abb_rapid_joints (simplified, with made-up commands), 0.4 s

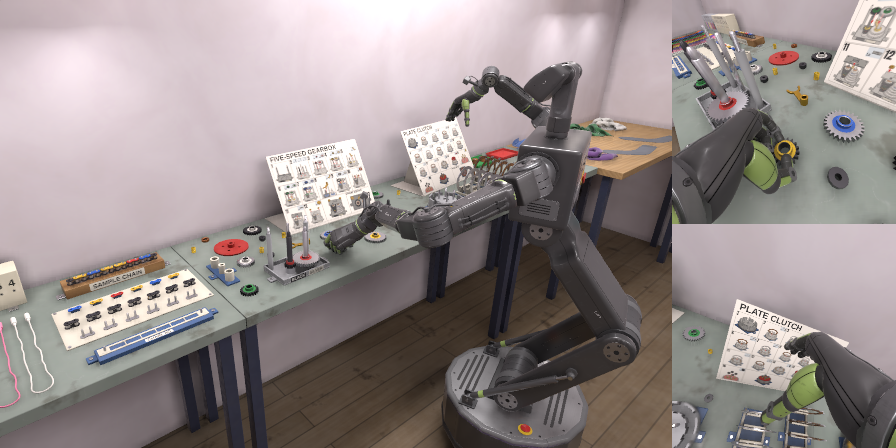R joints 92 77 -56 105 73 -96 55, 458 -431 323, 9 15 -98, 86 -51 0, 96, tips 15 -12 123, 21 106 124, 4 106 125, -13 107 122, -28 104 102. L joints 65 55 -84 93 31 -53 112, 604 303 9, 33 -34 -88, -72 -70 0, 10, tips 18 -29 106, 18 -64 108, 6 -44 65, -10 -41 57, -21 -40 52. Torso joints 391. Base. Camera -142 1541 769, 47 -77 -42, -85 -52 -1
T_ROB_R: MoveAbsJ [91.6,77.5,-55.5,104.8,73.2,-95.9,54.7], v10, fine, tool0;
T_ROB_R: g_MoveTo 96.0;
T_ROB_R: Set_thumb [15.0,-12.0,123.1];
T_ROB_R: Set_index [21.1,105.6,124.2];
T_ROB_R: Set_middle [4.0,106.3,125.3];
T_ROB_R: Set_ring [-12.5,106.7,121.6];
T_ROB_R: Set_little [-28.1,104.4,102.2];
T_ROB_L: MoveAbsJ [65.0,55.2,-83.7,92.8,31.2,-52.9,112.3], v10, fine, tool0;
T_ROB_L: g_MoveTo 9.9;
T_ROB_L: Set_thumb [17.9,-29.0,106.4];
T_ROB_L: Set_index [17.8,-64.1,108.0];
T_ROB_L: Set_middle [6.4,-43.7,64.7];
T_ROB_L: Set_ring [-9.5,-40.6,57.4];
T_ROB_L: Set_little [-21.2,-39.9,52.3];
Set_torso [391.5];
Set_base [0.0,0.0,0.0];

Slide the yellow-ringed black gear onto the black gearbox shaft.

T_ROB_R: MoveAbsJ [91.7,77.6,-55.5,104.9,73.3,-95.9,54.7], v10, fine, tool0;
T_ROB_L: MoveAbsJ [66.8,56.4,-82.6,95.0,33.6,-55.1,110.5], v60, fine, tool0;
T_ROB_L: g_MoveTo 0.0;
T_ROB_L: Set_thumb [17.6,-34.0,103.6];
T_ROB_L: Set_index [18.5,-58.1,105.0];
T_ROB_L: Set_middle [6.4,-44.7,62.8];
T_ROB_L: Set_ring [-10.5,-41.6,56.4];
T_ROB_L: Set_little [-21.3,-41.3,50.9];
